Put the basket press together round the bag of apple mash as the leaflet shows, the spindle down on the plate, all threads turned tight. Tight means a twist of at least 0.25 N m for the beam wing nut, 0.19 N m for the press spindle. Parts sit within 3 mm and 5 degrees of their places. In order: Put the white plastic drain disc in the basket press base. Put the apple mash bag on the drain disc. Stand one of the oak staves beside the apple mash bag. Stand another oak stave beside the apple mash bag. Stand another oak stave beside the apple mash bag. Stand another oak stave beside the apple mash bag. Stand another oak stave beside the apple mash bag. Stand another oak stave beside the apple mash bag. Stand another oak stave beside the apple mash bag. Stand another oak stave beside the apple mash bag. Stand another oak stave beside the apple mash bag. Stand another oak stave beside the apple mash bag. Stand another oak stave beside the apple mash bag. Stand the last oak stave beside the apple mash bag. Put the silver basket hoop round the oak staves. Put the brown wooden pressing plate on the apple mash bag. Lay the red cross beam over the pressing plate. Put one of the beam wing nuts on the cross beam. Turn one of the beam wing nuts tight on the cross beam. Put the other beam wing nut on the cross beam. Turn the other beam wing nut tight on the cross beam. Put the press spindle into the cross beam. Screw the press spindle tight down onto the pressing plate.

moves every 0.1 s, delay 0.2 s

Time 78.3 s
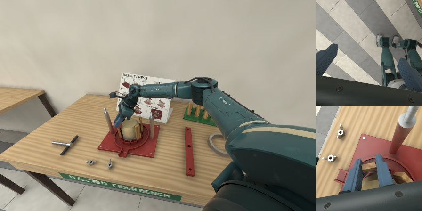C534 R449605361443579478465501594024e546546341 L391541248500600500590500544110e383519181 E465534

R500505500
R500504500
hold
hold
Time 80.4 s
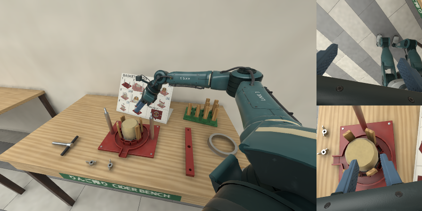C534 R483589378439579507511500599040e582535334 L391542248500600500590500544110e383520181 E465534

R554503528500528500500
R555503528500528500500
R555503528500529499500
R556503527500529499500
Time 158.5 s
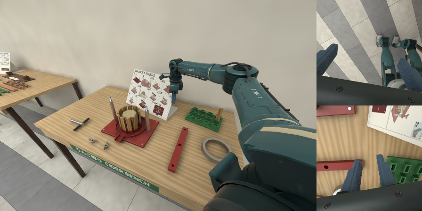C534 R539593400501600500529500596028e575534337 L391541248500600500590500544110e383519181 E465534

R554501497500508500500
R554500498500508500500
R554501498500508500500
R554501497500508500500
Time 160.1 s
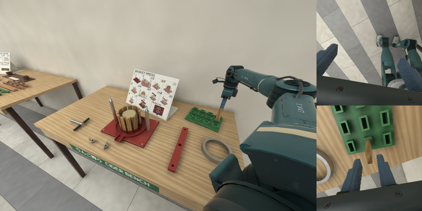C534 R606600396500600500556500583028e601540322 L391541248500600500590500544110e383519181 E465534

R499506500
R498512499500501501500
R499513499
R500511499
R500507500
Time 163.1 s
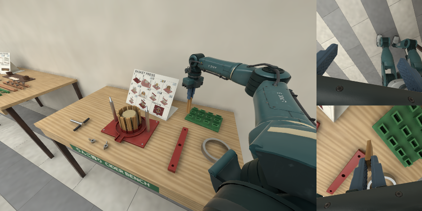C534 R548586398500600501592500540009e583532333 L391541248500600500590500544110e383519180 E465534

R448491492500519500500e473490508
R448490490500518501500e472492508
R449492489500518501500e470493508
R448491488500518500500
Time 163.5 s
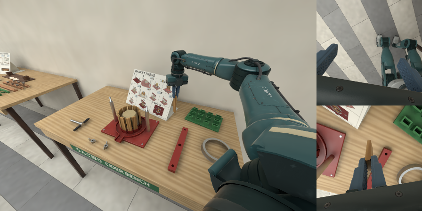C534 R525582395500600501599500512009e571529337 L391541248500600500590500544110e383519181 E465534

R448491486500517500500
R449491485500516500500
R450491486500515500500
R450491486500514500500
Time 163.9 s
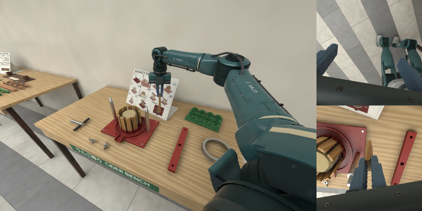C534 R500577389500600501599500484009e557525340 L391541248500600500590500544110e383519181 E465534

R452493486500513501500
R456497487500511501500
R470512491501507500500
R484528496501503500500
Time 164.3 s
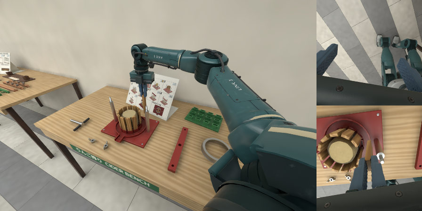C534 R480574383500600500594500465009e540524339 L391541248500600500590500544110e383519181 E465534

R495542499500502500500
R499547500
R500540500500501501500
R500528500
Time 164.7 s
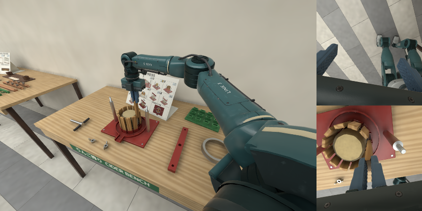C534 R475590382501600501592500461009e537531340 L391541248500600500590500544110e383519180 E465534

R500513500
R500504500
hold
hold
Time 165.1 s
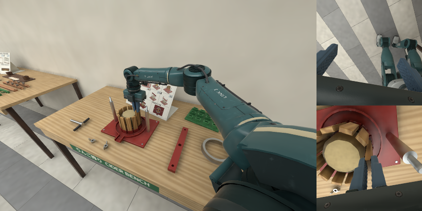C534 R475598382500600501592501461009e537535340 L391541248500600500590500544110e383519180 E465534

R501500501
R503502502
R503504502e501499500
R502505501e500499500
R500504500500500501500
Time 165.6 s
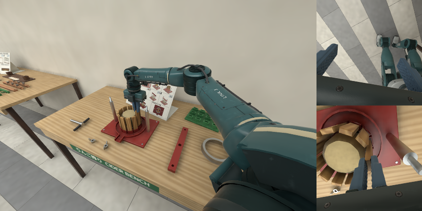C534 R476599382500600501592501461009e538535340 L391541248500600500590500544110e383519180 E465534

R500505500
R500505500
R500506500
R500506500
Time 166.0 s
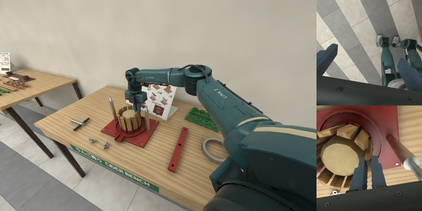C534 R476600382499600501592501461009e538535340 L391541248500600500590500544110e383519181 E465534

R500506500
R500506500
R500506500
R500505500
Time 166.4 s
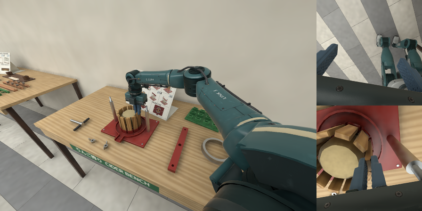C534 R476603382499600501592501461009e538536340 L391541248500600500590500544110e383519181 E465534

R500505500
R500504500
hold
hold
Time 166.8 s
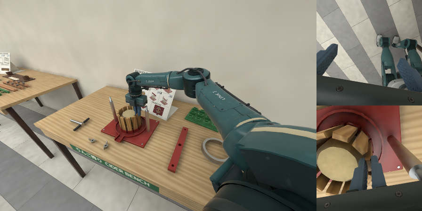C534 R476605382499600501592501461009e538537340 L391541248500600500590500544110e383519181 E465534

R500501500500500500513
hold
hold
hold
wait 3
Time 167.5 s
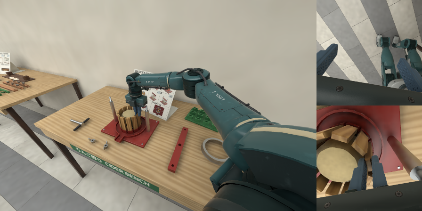C534 R476606382499600501592501461020e538538340 L391541248500600500590500544110e383519181 E465534

hold
R500493500
R500480501
R506472504500494500500
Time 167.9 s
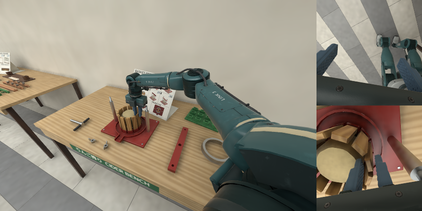C534 R476605382499600501592501461022e538537340 L391541248500600500590500544110e383519180 E465534

R514473509500484500500
R522483514500476500500
R527495516500470499500
R527503513500467499500
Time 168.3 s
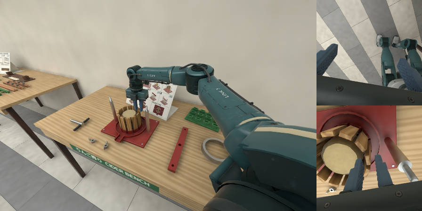C534 R480595385499600501597501476022e542533341 L391541248500600500590500544110e383519181 E465534

R527505507500466500500
R526506502500466500500
R526506499500466500500
R525506497500466500500
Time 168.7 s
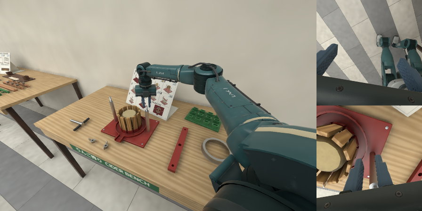C534 R493596390499600500595501530022e551534341 L391541248500600500590500544110e383519181 E465534

R524506495500466500500
R523506493500466499512e523500497
R524505493500466499500e523498496
R524505492500466500500
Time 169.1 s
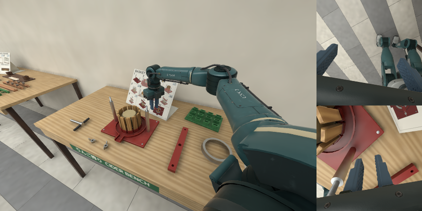C534 R504599387500600500568500573028e562535340 L391541248500600500590500544110e383519181 E465534

R524507490499466500500
R525510490499466500500
R526513490500466500500
R526520490500468500500
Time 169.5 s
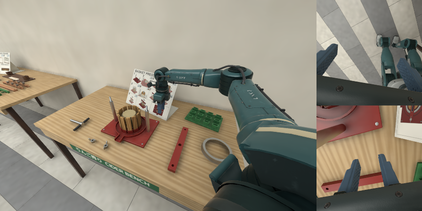C534 R514602383500600500524500597034e573536338 L391541248500600500590500544110e383519181 E465534

R525530490500471500500
R520534492500478500500
R511531495500487500500
R504521498500494500500
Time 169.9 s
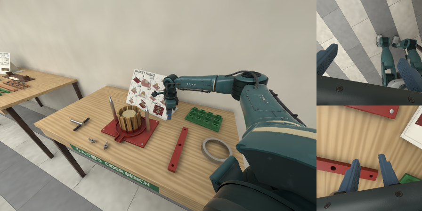C534 R525613379500600500482500598034e582540334 L391541248500600500590500544110e383519181 E465534

R501509499
R500502500
hold
hold
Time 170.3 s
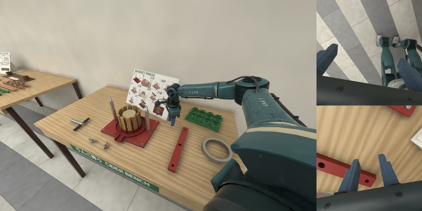C534 R526619379500600500477500597034e582542334 L391541248500600500590500544110e383519181 E465534

B501501499
B502504494
B504507488
B506511482
B508514477
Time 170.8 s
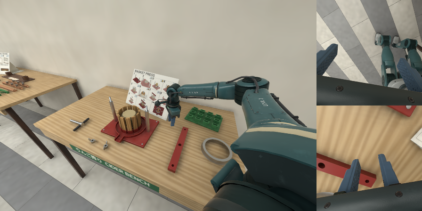C534 R526619379500600500477500597034e582542334 L391541248500600500590500544110e382519181 E465534

B509518471
B511521465
B513524460
B515526455
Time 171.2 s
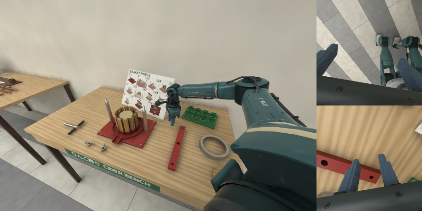C534 R526619379500600500477500597034e582542333 L391541248500600500590500544110e381519182 E465534

B517528451
B518531447
R500500500 B519533444
B520535442
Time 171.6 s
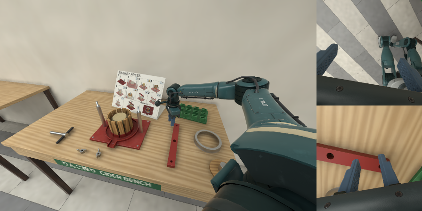C534 R526619379500600500477500597034e582542332 L391541248500600500590500544110e380519183 E465534

B522536439
B522537437
B522537436
B522537436
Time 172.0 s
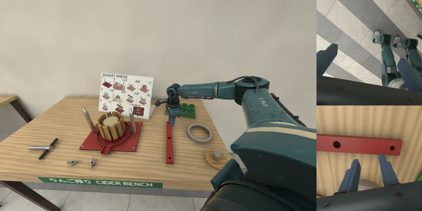C534 R526619379500600500477500597034e582542334 L391541248500600500590500544110e384519181 E465534

B523537435
B522537436
B521537438
B521536439
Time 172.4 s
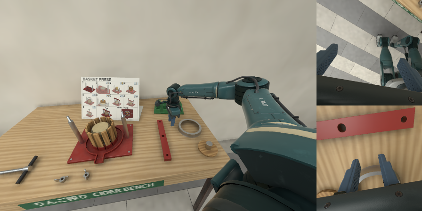C534 R526619379500600500477500597034e583542332 L391541248500600500590500544110e380519183 E465534

B521534441
B519532445
B517530448
B516528453
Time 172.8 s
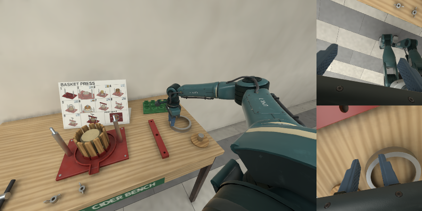C534 R526619379500600500477500597034e582542334 L391541248500600500590500544110e384519181 E465534

B515526457
B513523461
B511520466
B509517472
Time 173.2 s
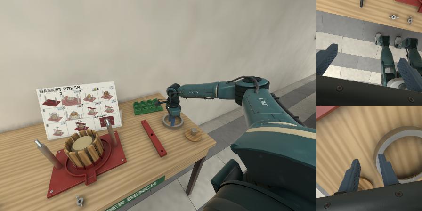C534 R526619379500600500477500597034e582542334 L391541248500600500590500544110e384519181 E465534

B507513478
B505509484
B503506490
hold
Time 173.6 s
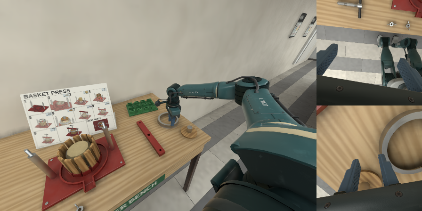C534 R526619379500600500477500597034e582542334 L391541248500600500590500544110e384519181 E465534

hold
hold
hold
hold
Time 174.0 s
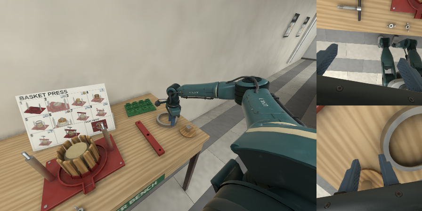C534 R526619379500600500477500597034e582542334 L391541248500600500590500544110e383519181 E465534

hold
E508500
E532500
E565500
E594500
